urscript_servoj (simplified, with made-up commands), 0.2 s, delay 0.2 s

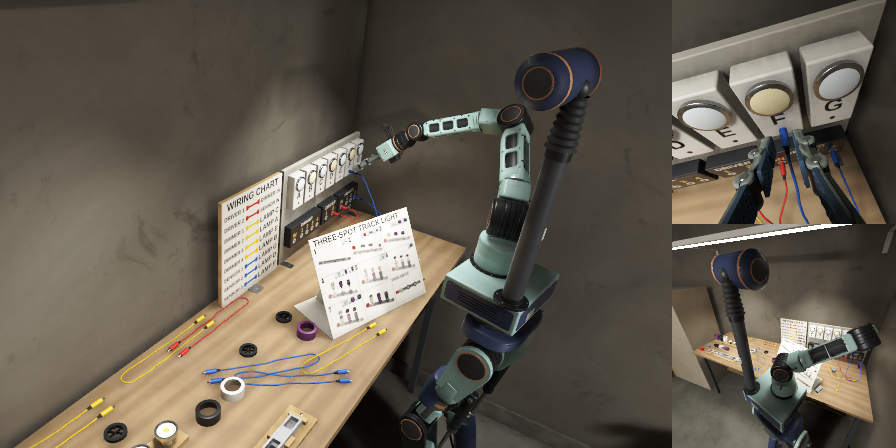R joints 65 57 60 89 -37 19 -20, 717 -209 270, 71 17 -68, 24 -97 0, 25. Torso joints 430. Base. Camera -421 1309 1036, 55 -68 -48, -74 -67 10
servoj([1.1277, 0.9956, 1.0396, 1.5501, -0.6423, 0.3392, -0.3456])
rq_move(209)
set_torso([0.430])
set_base([0.000, 0.000, 0.0000])

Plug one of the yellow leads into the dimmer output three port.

servoj([1.2119, 0.8586, 1.0641, 1.6479, -0.6240, 0.5420, -0.2993])
set_base([0.000, 0.000, -0.0001])
